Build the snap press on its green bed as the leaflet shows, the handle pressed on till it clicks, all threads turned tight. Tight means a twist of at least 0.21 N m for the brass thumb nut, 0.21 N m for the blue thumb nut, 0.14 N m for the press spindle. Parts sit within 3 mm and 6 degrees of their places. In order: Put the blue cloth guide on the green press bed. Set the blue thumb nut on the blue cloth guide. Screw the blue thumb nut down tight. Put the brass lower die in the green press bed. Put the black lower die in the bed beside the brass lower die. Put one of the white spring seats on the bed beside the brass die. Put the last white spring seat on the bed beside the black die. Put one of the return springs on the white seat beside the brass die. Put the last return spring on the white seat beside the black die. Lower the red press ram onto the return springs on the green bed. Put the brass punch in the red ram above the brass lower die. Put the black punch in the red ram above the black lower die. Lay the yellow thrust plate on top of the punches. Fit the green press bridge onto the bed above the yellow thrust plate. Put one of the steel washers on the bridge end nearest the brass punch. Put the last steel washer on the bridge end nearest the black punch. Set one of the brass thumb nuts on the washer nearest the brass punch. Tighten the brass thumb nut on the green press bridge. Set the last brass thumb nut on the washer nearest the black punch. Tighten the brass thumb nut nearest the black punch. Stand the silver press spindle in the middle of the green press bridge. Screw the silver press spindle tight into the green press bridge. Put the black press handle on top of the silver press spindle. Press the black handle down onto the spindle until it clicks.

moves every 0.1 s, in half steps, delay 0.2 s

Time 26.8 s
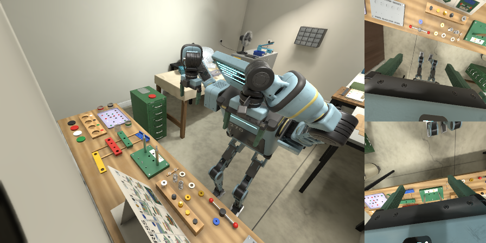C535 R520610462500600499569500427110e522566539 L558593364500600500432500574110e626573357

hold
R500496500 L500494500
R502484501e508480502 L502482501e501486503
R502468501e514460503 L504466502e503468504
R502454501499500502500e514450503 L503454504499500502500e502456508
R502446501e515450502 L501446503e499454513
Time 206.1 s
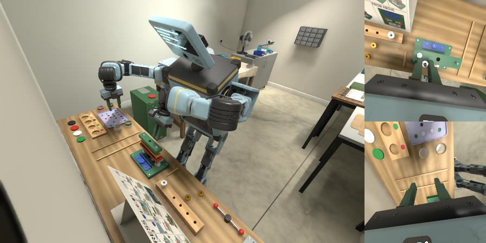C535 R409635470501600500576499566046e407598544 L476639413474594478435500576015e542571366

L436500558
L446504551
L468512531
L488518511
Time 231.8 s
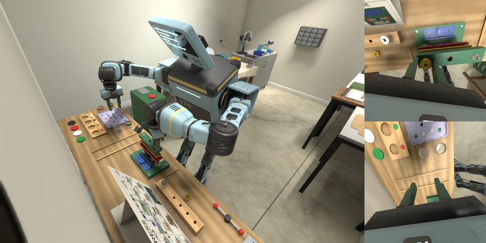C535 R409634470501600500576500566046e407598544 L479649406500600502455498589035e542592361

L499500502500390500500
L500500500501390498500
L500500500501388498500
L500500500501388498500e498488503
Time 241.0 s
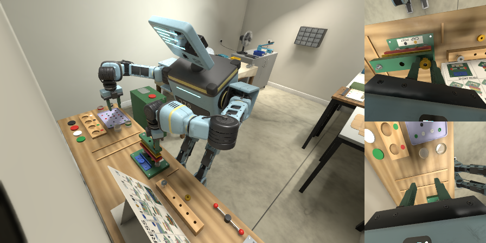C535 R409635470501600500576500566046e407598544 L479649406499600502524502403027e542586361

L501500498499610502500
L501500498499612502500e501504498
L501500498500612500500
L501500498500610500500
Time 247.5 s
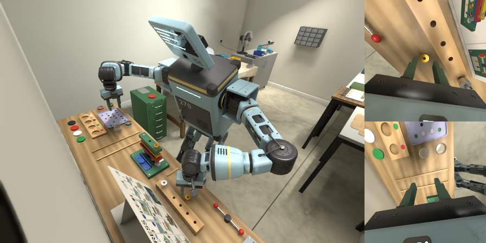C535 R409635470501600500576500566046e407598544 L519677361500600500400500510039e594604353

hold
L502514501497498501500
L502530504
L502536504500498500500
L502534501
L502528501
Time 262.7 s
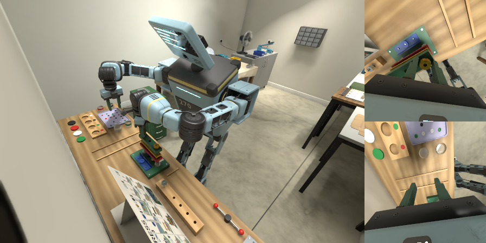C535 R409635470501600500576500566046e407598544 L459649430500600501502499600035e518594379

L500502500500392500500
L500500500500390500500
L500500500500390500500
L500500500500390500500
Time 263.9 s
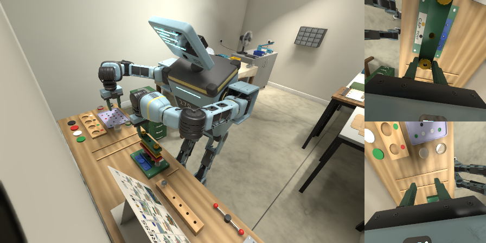C535 R409635470501600500576500566046e407598544 L459649430500600501432501427035e518591379

L500500500500388500500
L500500500500388500500
L500502500500390500500
L500498500500390500500
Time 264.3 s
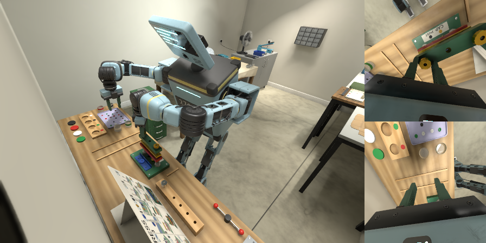C535 R409634470501600500576500566046e407598544 L459649430500600501510501401035e518588380

L500498500500388500500
L500500500500388500500
L500500500500390500500e501482503
L500500500500390500500
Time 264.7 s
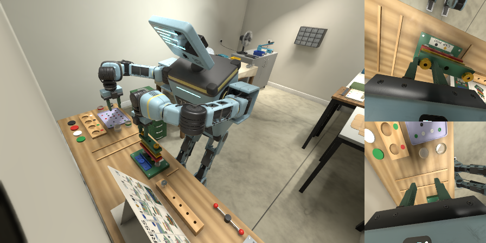C535 R409635470501600500576500566046e407598544 L459649430500600501581501442035e518587380

L500500500501388498500
L500500500501396498500
L500500500500436500500
L500500500500478500500
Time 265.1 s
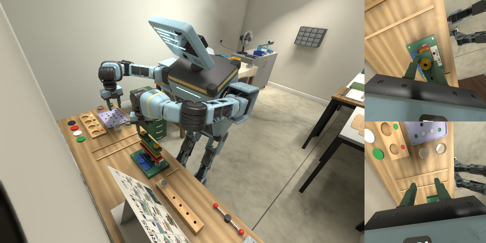C535 R409634470501600500576500566046e407598544 L459649430500600501598500522035e518584380

L500500500
hold
L500500500500508500488
L500500500500548500500
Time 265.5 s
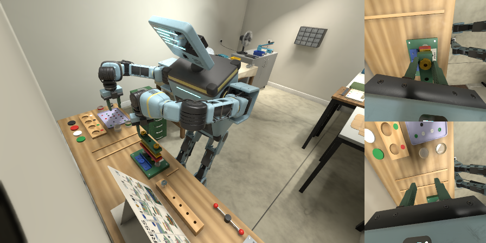C535 R409634470501600500576500566046e407598544 L459649430500600501592499540034e518583381

L500500500500590500500
L500500500500608500500
L500500500499610502500
L500500500499612502495
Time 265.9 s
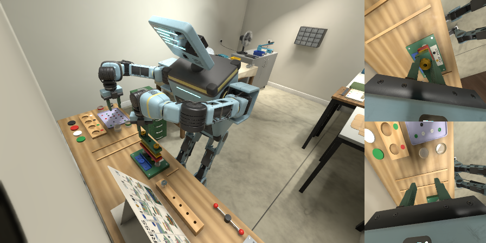C535 R409635470501600500576500566046e407598544 L459649430500600501600500495027e518584380

L500500500500612500500
L500500500500612500500
L500500500500610500500
L499500502502610501500
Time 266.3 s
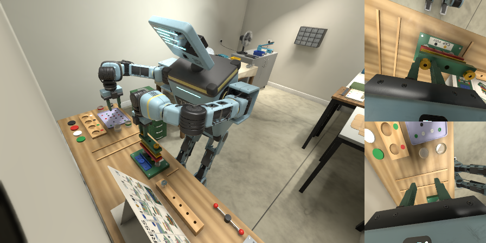C535 R409634470501600500576500566046e407598544 L459649430500600501562501422027e518587380

L499500502502612501500
L499500502500612500500e500502500
L499500502500612500500
L499500502500612500500
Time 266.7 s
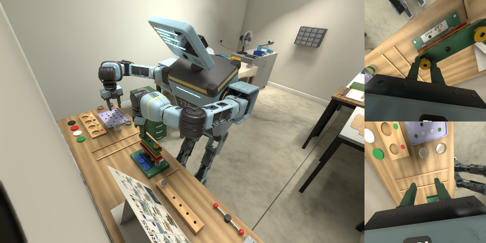C535 R409634470501600500576500566046e407598544 L459649430500600501482501402027e518590379

L499500502502610501500
L499500502502610501500
L499500502500612500500
L499500502500612500500
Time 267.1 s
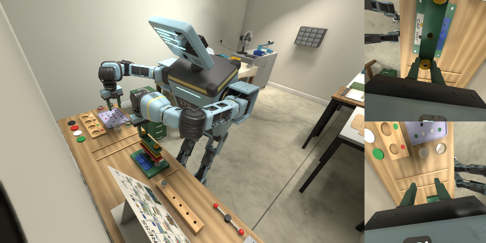C535 R409635470501600500576500566046e407598544 L459649430500600501415501448027e518591379

L499500502500612500500
L499500502500610500500
L499500502502610501500
L499500502502612501500
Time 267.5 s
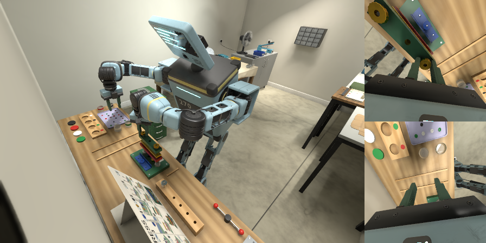C535 R409634470501600500576500566046e407598544 L459649430500600501405500530027e518592379

L499500502500612500500
L500500500500612500500e500498500
L500500500500612500500
L500500500500610500500
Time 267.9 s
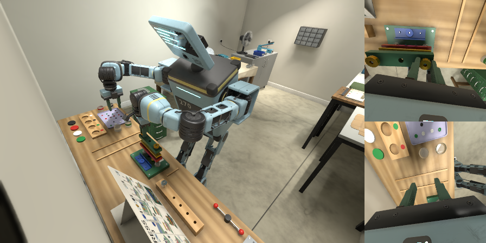C535 R409635470501600500576500566046e407598544 L459649430500600501459499591027e518594379

L500500500500596500510
L500500500500518500508
L500500500500432500500
L500500500500396500500
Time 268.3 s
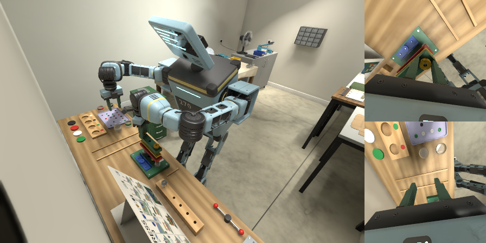C535 R409635470501600500576500566046e407598544 L459649430500600501528499596037e518594379

L500500500500390500500
L500500500500388500500
L500500500500388500500e500490500
L500500500500388500500
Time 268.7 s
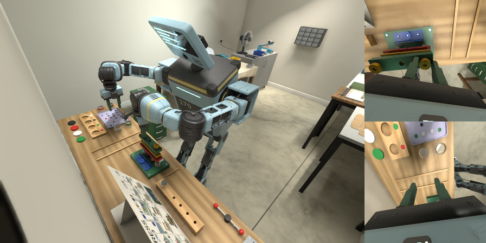C535 R409635470501600500576500566046e407598544 L459649430500600501454499589035e518594379

L500500500500390500500
L500500500500390500500
L500500500500388500500
L500500500500388500500
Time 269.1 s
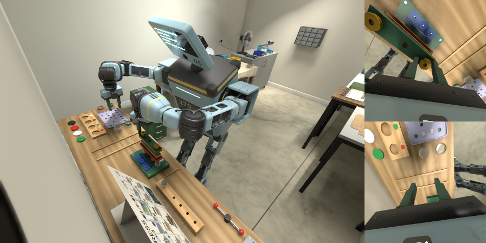C535 R409634470501600500576500566046e407599544 L459649430500600501403500524035e518592379

L500500500500390500500
L500500500500390500500
L500500500500388500500e502488501
L500500500500388500500
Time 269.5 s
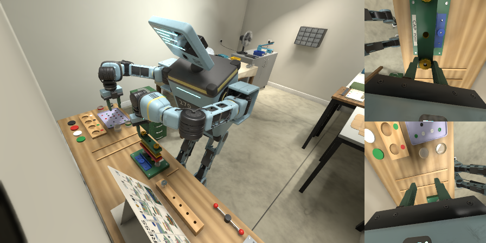C535 R409635470501600500576500566046e407599544 L459649430500600501418501443035e518591379

L500500500500390500500
L502500501500390500500
L500498500500388500500
L500500500500388500500
